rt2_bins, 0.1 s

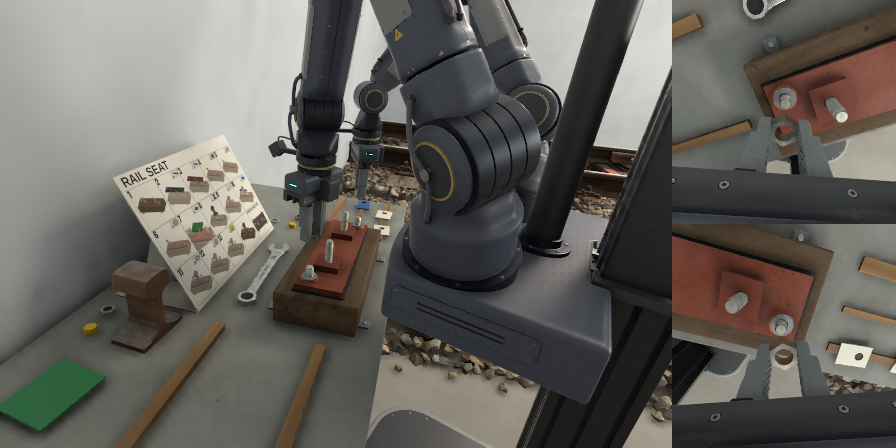R 394 -168 188, 0 0 -100, 65 -76 0, 23. L 337 115 190, 0 0 -100, -8 -100 0, 23. Base. Camera -42 660 514, 47 -78 -42, -84 -54 8

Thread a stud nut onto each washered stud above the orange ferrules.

0 128 128 127 128 128 128 255 128 127 127 128 128 128 255 128 128 128
